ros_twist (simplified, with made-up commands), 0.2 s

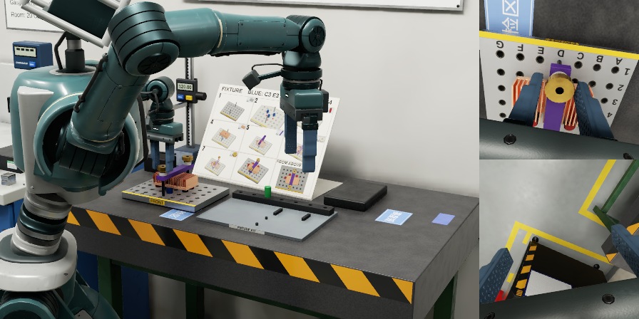R 411 -304 322, 0 0 -100, 0 100 0, 110. L 227 411 109, 0 0 -100, -71 71 0, 36. Base. Camera 88 -1490 659, 17 95 -27, 98 -18 0

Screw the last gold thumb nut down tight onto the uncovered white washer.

right_twist: {linear: {x: 0.000, y: 0.000, z: 0.000}, angular: {x: 0.00, y: 0.00, z: 0.00}}
right_gripper: {position: 0.110}
left_twist: {linear: {x: -0.001, y: 0.003, z: -0.002}, angular: {x: 0.00, y: 0.01, z: 2.27}}
left_gripper: {position: 0.036}
cmd_vel: {linear: {x: 0.000, y: 0.000}, angular: {z: 0.00}}
